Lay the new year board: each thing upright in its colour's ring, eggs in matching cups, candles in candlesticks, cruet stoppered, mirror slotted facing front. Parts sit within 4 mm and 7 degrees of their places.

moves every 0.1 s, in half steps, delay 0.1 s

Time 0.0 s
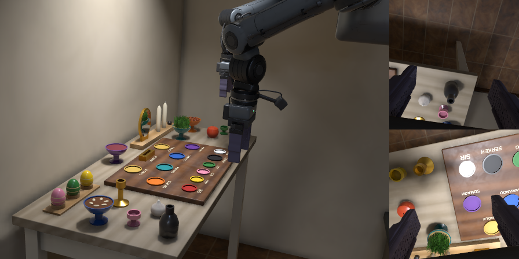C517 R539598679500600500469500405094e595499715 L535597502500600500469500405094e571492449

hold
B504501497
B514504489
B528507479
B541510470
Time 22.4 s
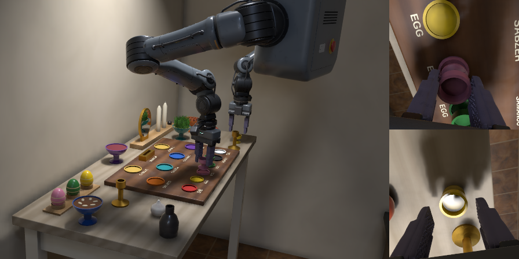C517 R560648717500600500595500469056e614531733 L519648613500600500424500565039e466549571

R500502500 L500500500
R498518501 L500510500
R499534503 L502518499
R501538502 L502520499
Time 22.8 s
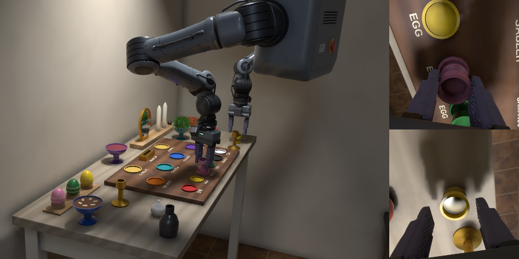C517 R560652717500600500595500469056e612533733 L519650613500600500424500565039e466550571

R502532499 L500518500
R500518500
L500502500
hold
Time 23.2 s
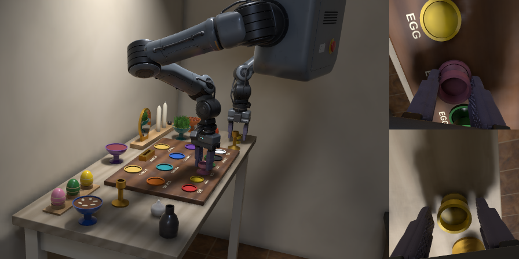C517 R560657717500600500595500469056e611535732 L519652613500600500424500565039e467552571

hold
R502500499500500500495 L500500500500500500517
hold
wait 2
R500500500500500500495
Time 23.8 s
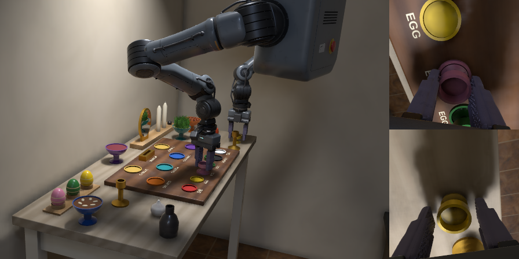C517 R560657717500600500595500469051e611535732 L519652613500600500424500565044e467552571

hold
R500500500500500500495
hold
R500500500500500500495
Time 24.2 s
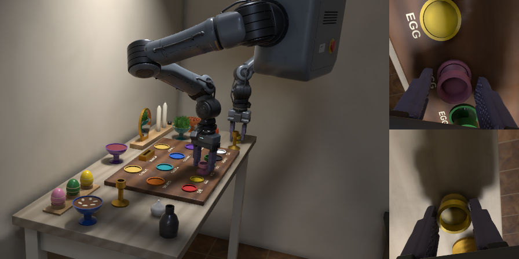C517 R560657717500600500595500469041e611535732 L519652613500600500424500565056e467552571

hold
R500496500 L500498500
R500482500 L500484500
R497464499500500500495 L497466499
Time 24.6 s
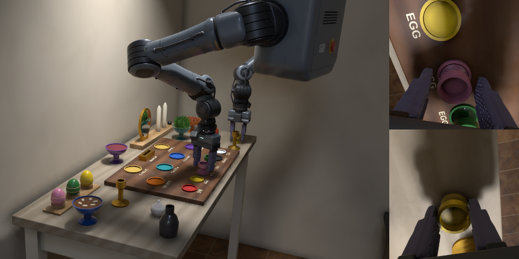C517 R560656717500600500595500469039e612534733 L519652613500600500424500565056e467551571

R493442488 L489450497
R488426472 L477444488
R484420456 L450462469
R478422443e484472505 L423488455e471464419
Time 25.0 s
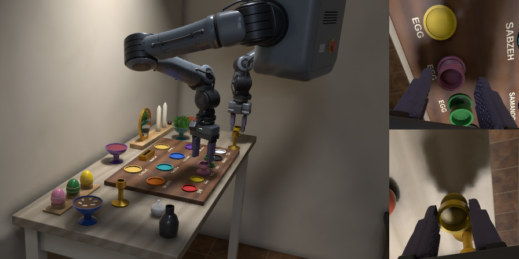C517 R558642713500600500595501469039e615529733 L516641611500600501424500565056e462544565

R472438428 L411500448e475466406
R469458419 L412500449e483470403
R466482411 L412500449
R464500407 L412500449
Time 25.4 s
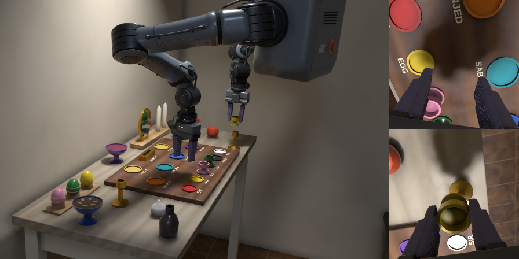C517 R552630697500600500595500469039e603526733 L497641600500600500424500565056e458537544

R465508405 L411500450
R462508404 L412500449
R465510405e392520466 L413500451e509474437
R463510406 L412500449
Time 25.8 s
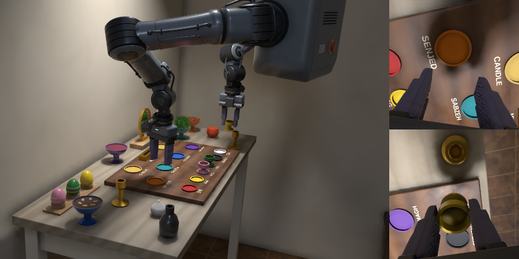C517 R544632676500600500595500469039e580531728 L477641589500600500424500565056e460532527

R463508406 L412500449
R465508405 L414500448
R466508406e406516434 L413500451
R464508407e403498425 L412500452
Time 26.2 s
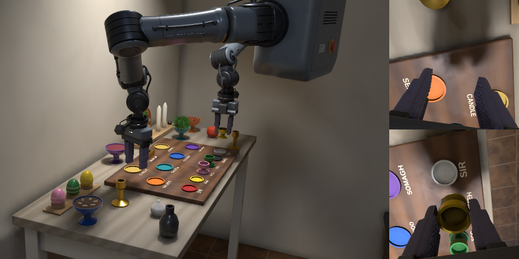C517 R536634655500600500595500469039e558537715 L458641577500600500424500565056e462529516

R463508408e411498420 L412500452
R464508407e427512418 L413500451
R465508405e436516415 L415500450
R465508405e436498406 L415500450
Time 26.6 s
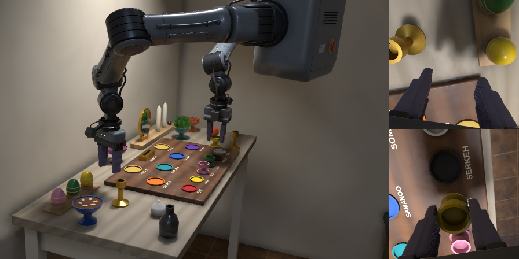C517 R528636634500600500595500469039e541538697 L438641566500600500424500565056e464527512

R463508406e442492404 L416500452
R464508407 L424500457
R464508407 L442500469
R464512407 L464500482
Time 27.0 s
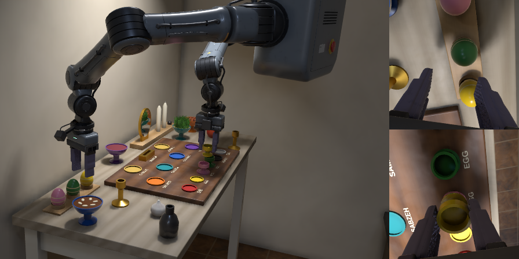C517 R520638613500600500595500469039e530539676 L421641556500600500424500565056e463528514

R468526417 L483500491
R475540434 L495500496
R486542460
R494534482
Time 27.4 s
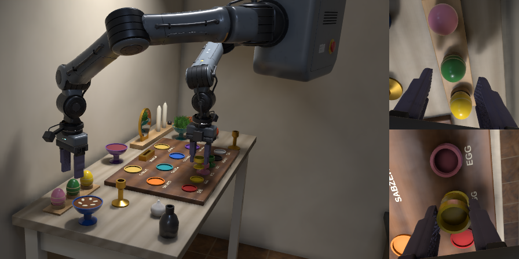C517 R514644596500600500595500469039e528545660 L417641554500600500424500565056e463528515

R499520498
hold
hold
hold
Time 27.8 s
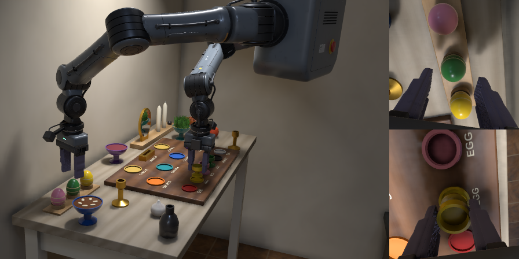C517 R513648595500600500595500469039e529547659 L417641554500600500424500565056e463528515

R500508500 L502516499
R500518500 L502534499
R502522499e508524498 L502550499
R500518500e510526501 L501554502
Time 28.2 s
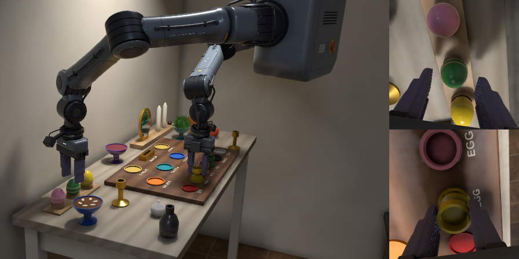C517 R513651595500600500595500469039e529549659 L417647554500600500424500565056e462531517

R499510503 L501546502
L498532501
L497516499
hold
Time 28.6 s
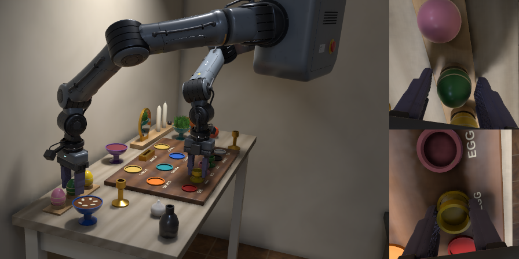C517 R513652595500600500595500469039e530551659 L417655554500600500424500565056e462536521

hold
hold
hold
R500500500500500500517 L500500500500500500495
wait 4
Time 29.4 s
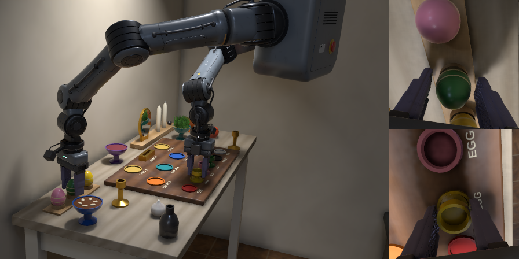C517 R513652595500600500595500469055e530551659 L417655554500600500424500565055e462536520

L500500500500500500495
hold
L500500500500500500495
hold
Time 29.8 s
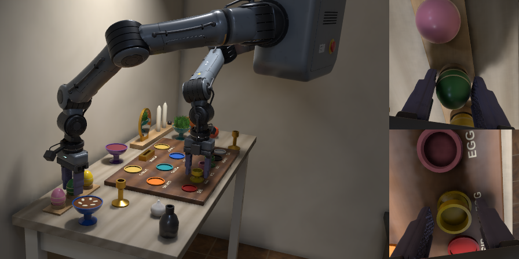C517 R513652595500600500595500469056e530551659 L417655554500600500424500565042e462536520

L500500500500500500495
hold
hold
R500492500 L500490500
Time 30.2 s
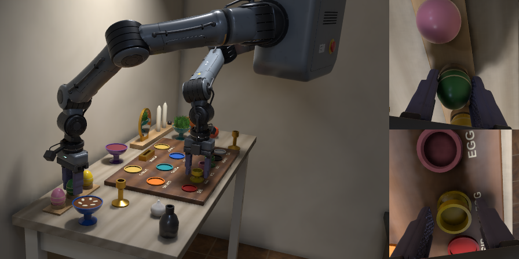C517 R513652595500600500595500469056e530551659 L417655554500600500424500565041e462536520

R500474500 L500474500
R498452504500500500538 L505452504e501470481
R496434516 L517434513e502454476
R494440541 L536430525e507460468
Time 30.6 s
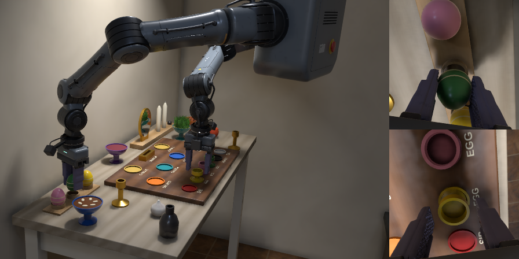C517 R513645596500600500595500469056e529546662 L418647555499600500424499565041e462529516

R489466576 L558442540e507476473
R490484601e513464585 L574464552e506484487
R486490608e516450583 L582486561
R485490606e523458579 L585498562
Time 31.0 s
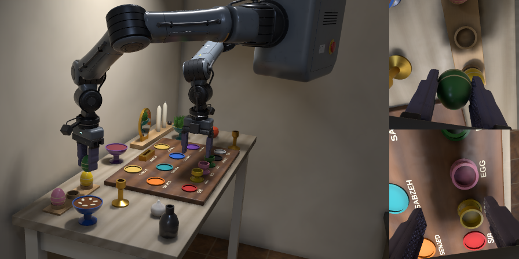C517 R511637613500600500595500469092e531537679 L432636565499600500424499565041e463525513

R487492605e531474577 L588502560
R485492606e535474577 L586502561
R484490604e540480572 L586502561
R485490606e544488567 L586502561
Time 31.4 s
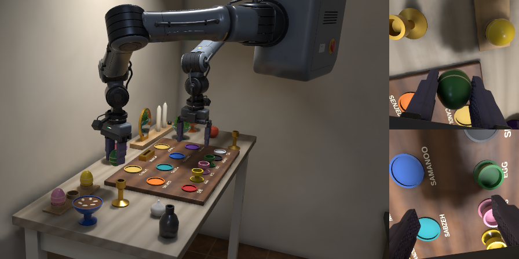C517 R508635637500600500595500469094e539532696 L451637578500600500424500565041e461527519

R485490606e545484562 L586502561
R485492606 L586502561
R485490606 L586500563
R487490605 L586502561
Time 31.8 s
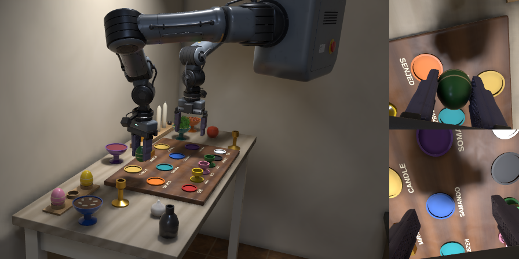C517 R504633660500600500595500469094e549528709 L470637592500600500424500565041e458530532

R484490604 L586502561
R484492604 L586502561e499516593
R485492606 L586500563
R485492606 L585500562
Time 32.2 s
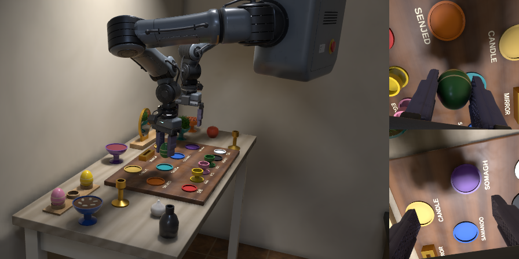C517 R501631683500600500595500469094e557525716 L490637605500600500424500565041e458535551

R486494603 L586502561
R485498601e515490510 L586502561
R486500599e507492505 L585500562e533518601
R490502582e504498502 L584500560e537492608
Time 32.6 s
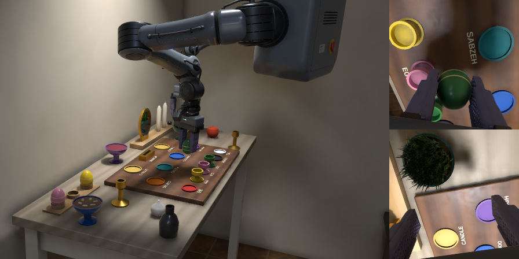C517 R498630706500600500595500469094e560523719 L509638619500600500424500565041e464540573

R492502558 L579502556e545494601
R494502534 L562506543e540506572
L537518524e526518536
L515518510
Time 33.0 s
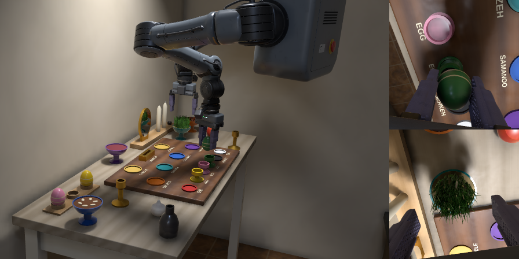C517 R497630718500600500595500469094e560523719 L524639630500600500424500565041e472541590

L504510502
R500500500
hold
hold
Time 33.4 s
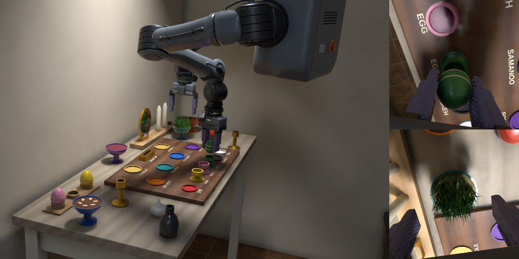C517 R496630718500600500595500469094e560523719 L525641631500600500424500565041e472542590

R500514500 L499510498
R499532498 L497522499
R501548497 L499526498
R500554500 L500522500
